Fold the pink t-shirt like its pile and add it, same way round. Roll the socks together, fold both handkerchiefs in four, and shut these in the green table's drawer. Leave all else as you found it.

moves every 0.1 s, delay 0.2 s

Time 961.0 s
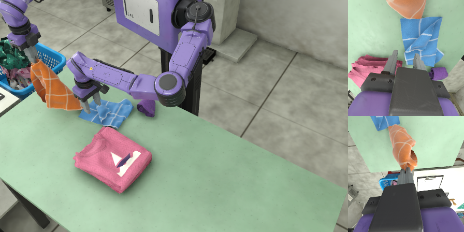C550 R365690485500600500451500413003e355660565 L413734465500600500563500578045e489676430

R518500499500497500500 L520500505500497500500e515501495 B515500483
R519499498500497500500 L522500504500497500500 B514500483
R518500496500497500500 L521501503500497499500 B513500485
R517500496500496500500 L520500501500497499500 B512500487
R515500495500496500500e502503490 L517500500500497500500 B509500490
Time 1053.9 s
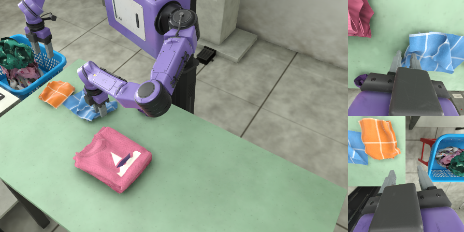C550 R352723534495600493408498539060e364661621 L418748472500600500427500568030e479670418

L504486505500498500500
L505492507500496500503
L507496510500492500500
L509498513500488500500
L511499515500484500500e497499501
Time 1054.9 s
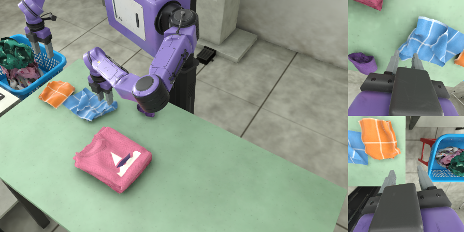C550 R352723534495600493408498539060e364661621 L425741482500600500410500544036e477666418

L512499516500482500500e491495503
L510499514500485500500e485478504
L507500509500490499500e486475503
hold
hold
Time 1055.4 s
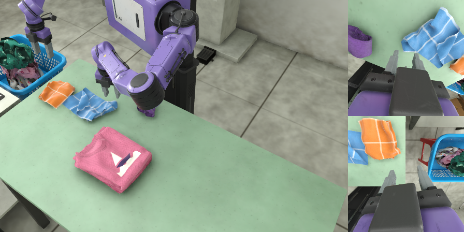C550 R352722534495600493408498539060e364661621 L431740489499600500401499517040e472660420

hold
hold
L499500499
R500500500 L498500498 B498500500
L496500497 B495500500
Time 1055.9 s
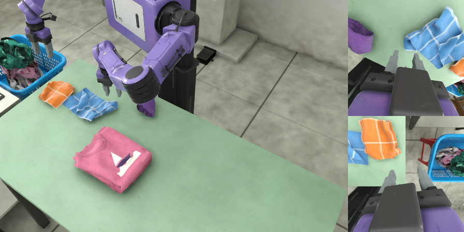C550 R352723534495600493408498539060e364661621 L431740489500600500401500514040e471659420

L495499495 B492500500
L493499494 B491500500
L492499492 B489500500
L489500490 B487500500
L488500489 B485500500
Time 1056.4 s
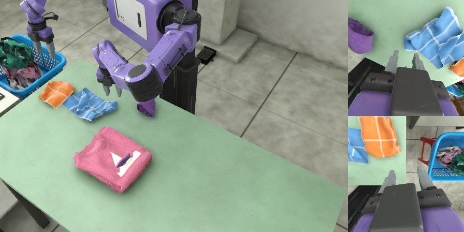C550 R355722536495600493408498539060e367661623 L431740490500600500401500515040e474659423

L488500489e505503497 B485500500
L488500489 B484500500
L487501488 B484500500
L487500488 B484500500
L488500489 B485500500
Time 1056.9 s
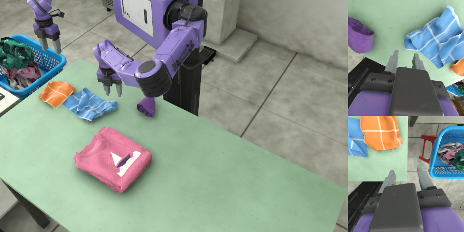C550 R361723541495600493408498539060e373661629 L432740490501600500401501515040e482659428

L488499489 B486500500
L489500490 B488500500
L491500491 B490500500
L493500493e502503499 B492500500
L495500495 B494500500
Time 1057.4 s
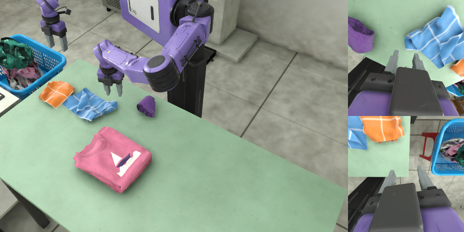C550 R366722546495600493408498539060e378661633 L432740490500600500401500515040e487659432

L497500497
hold
hold
hold
hold
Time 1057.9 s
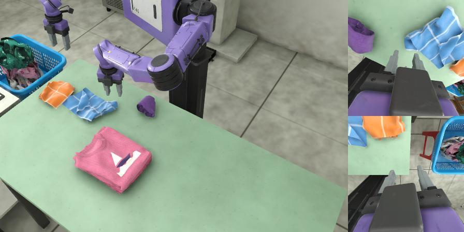C550 R367723547495600493408498539060e379661634 L432740490500600500401500515040e488659433

hold
L502504500500497500500
L502508499500494501497
L503513498500491501500
L504515498500490501500
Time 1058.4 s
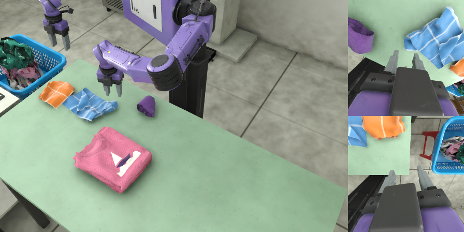C550 R367723547495600493408498539060e379661634 L432741490500600500401500513040e488660433

L504515499500491501500
L503515499500493501500
L501513499500496500500e502510500
L500512500
L500510500
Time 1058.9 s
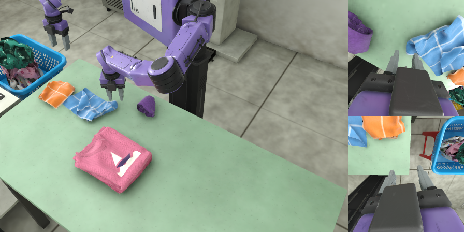C550 R367723547495600493408498539060e379661634 L433747489499600500400499500037e489663433

L500510500
L500509499
L499509499
L500508499
L500508499
